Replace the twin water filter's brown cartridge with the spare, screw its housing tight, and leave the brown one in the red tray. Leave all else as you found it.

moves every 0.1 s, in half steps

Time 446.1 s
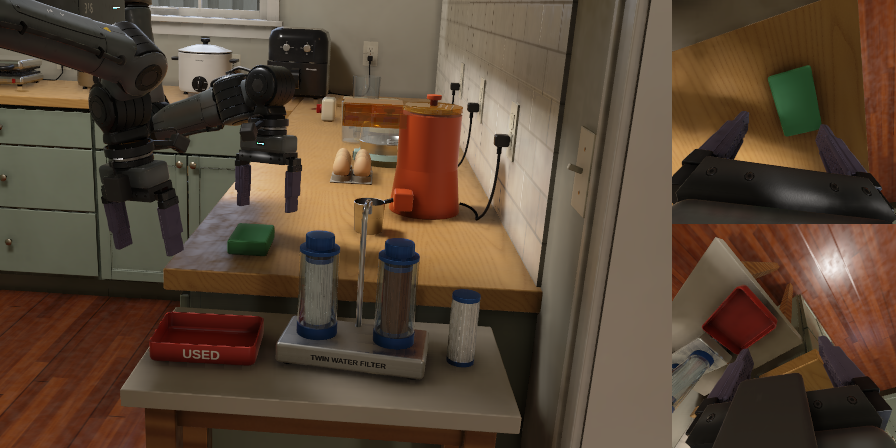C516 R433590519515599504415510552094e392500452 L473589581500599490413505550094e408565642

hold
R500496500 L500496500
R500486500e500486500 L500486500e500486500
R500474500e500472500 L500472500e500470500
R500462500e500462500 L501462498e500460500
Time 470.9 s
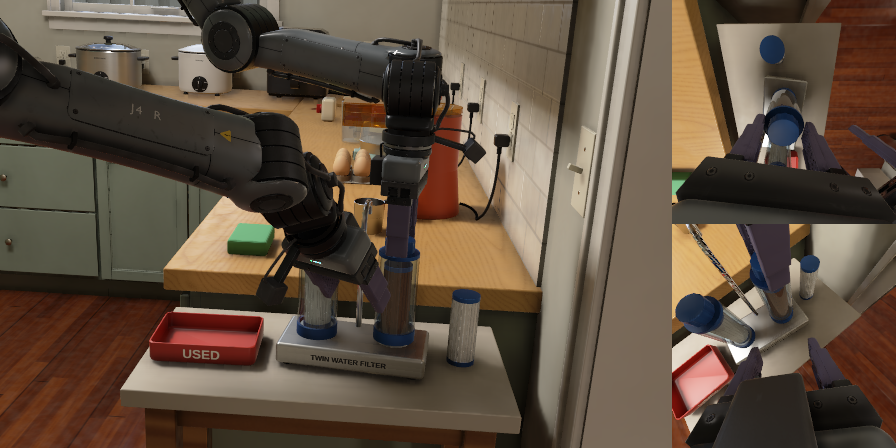C516 R509587474537575555583500444066e425514394 L525578497500600500474500403053e464513547

hold
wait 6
L500500500499500502490
hold
hold
hold
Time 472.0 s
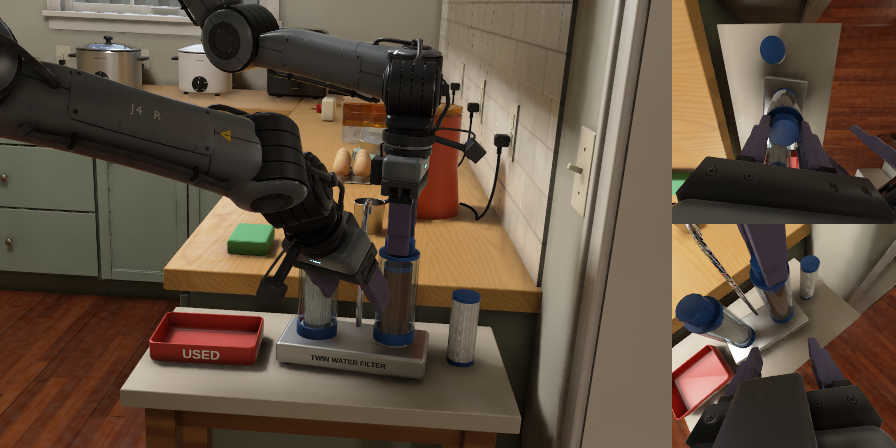C516 R509587474537575555583500444066e425514394 L525578497500600501474501403039e464513547

hold
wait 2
Le491506498
hold
Le484510498
L498500499500476500500
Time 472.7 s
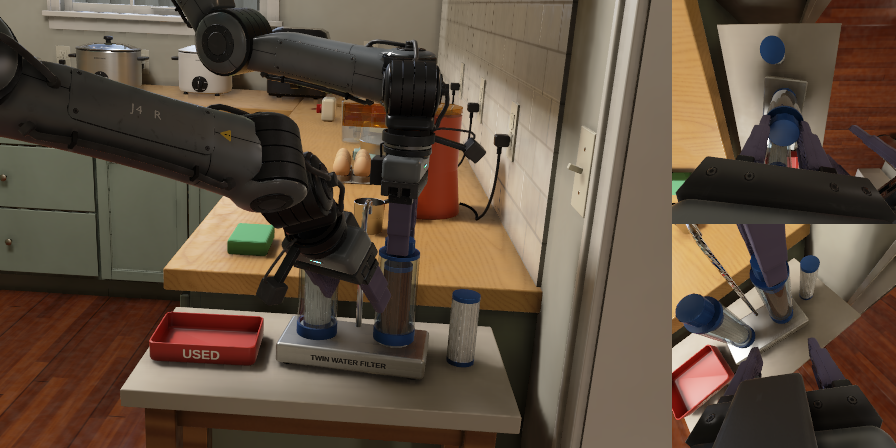C516 R509587474537575555583500444066e425513395 L525578497500600501476501403039e462514546

L500500497500432500500
L501500498500400500500
L498500499500390500500
L500500497500390500500
L500500497500390500500
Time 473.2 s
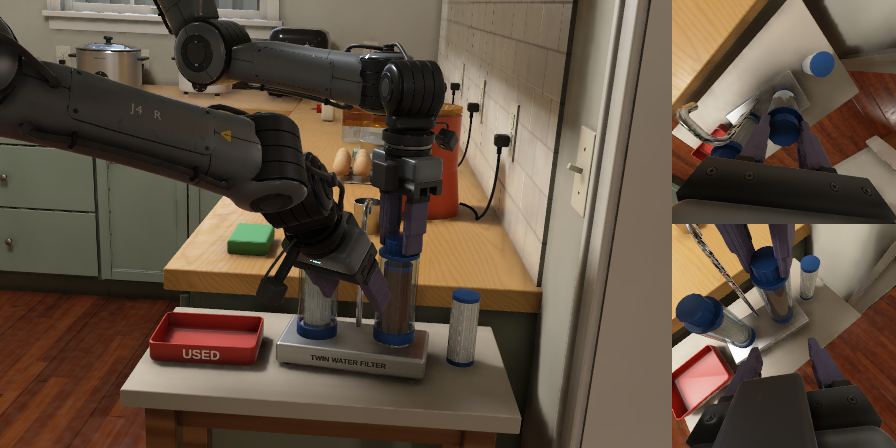C516 R509588474537575555583500444066e425513395 L525578497500600501564501423039e454519545

L500500497498390499500
L500500497497390500500
L501500496498390499500
L501500496498390499500
L501500496498390499500
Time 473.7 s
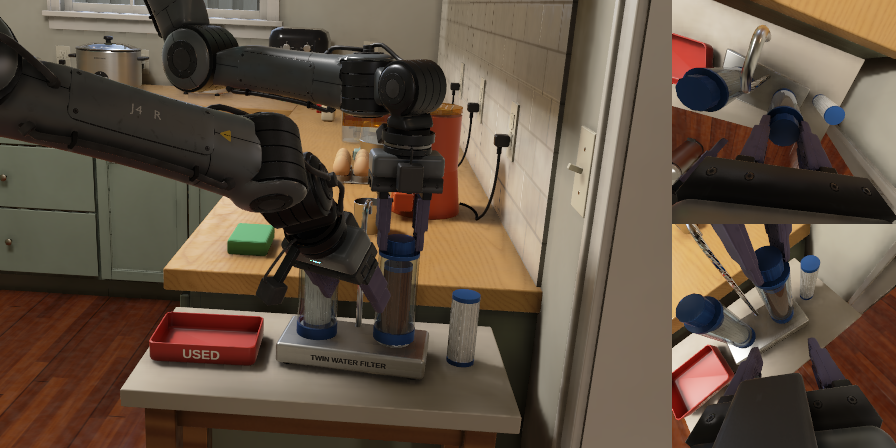C516 R509587474537575555583500444066e425513395 L525578497499600501599500516039e449521545

L502500497498390499500
L502500497498390499500
L502500497498390499500
L502500497500390497500
L502500497500390497500e500502503
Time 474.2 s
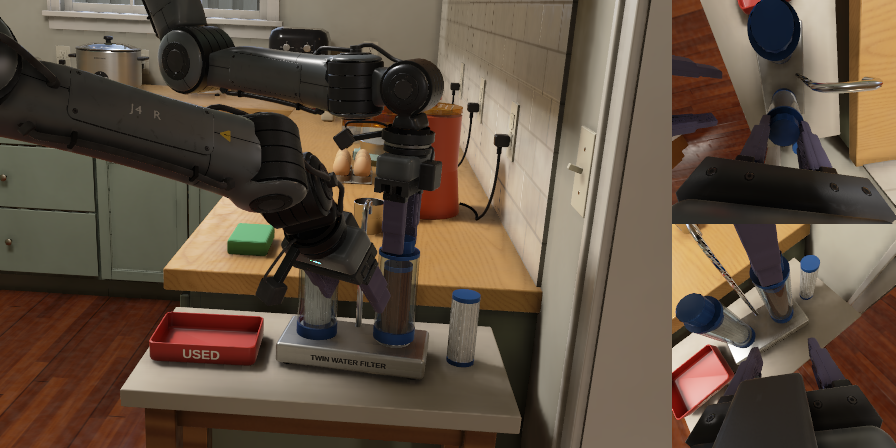C516 R509588474537575555583500444066e425513395 L525578497499600500537500593039e448521544

L504500498500390497500
L504500498501384498500
L504500498501388498500e502500504
L504500498501390498500
L503500500501384498500
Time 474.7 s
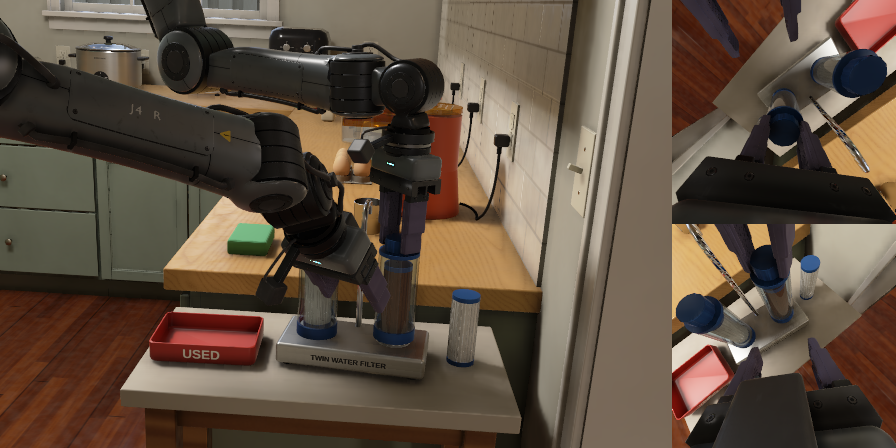C516 R509588474537575555583500444066e425513394 L525578497500600499438500579039e448522545

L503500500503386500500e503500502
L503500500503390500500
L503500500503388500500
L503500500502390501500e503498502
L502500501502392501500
